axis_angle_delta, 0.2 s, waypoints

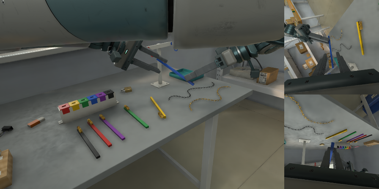R 525 278 133, 22 83 -51, -90 37 22, 11. L 534 385 185, 40 -75 -53, -1 57 -82, 38. Camera -113 369 369, 90 13 -42, 10 -99 -9

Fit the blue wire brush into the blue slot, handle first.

right position: 0.0 0.0 0.0; gripper: 0.0
left position: 0.4 -0.6 -0.3; rotation: -0.68 -0.73 -0.04 2.3
